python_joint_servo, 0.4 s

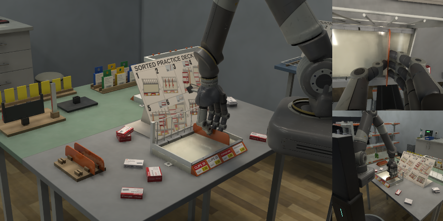R joints -13 28 -31 134 11 30 71, 402 -125 71, -8 -9 -99, -36 -93 11, 0, tips 0 -11 175, 30 10 177, 0 10 177, -30 10 177. Torso joints 756. Base. Camera 20 1178 680, 37 -85 -37, -91 -41 3
arm.servo_j([-0.226, 0.492, -0.540, 2.335, 0.191, 0.527, 1.244])
arm.gripper.move(0.000)
arm.move_thumb(0.000, -0.011, 0.175)
arm.move_index(0.030, 0.010, 0.177)
arm.move_middle(0.000, 0.010, 0.177)
arm.move_ring(-0.030, 0.010, 0.177)
torso.move(0.756)
base.move(0.000, 0.000, 0.000)

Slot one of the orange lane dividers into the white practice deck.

arm.servo_j([-0.212, 0.506, -0.524, 2.340, 0.213, 0.504, 1.238])
arm.move_thumb(0.000, 0.008, 0.166)
arm.move_index(0.030, -0.001, 0.173)
arm.move_middle(0.000, -0.001, 0.173)
arm.move_ring(-0.030, -0.001, 0.173)
